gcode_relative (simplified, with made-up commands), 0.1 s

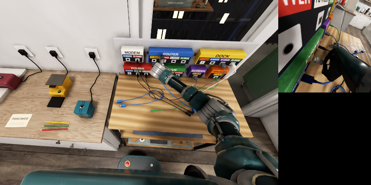R 615 -184 38, 31 -1 -95, -5 -100 0, 0, tips 15 40 107, 19 54 108, 7 45 63, -10 43 56, -22 42 51. Base. Head 3 57. Camera 124 1 665, 54 3 -84, 5 -100 0

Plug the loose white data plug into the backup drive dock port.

G4 P0
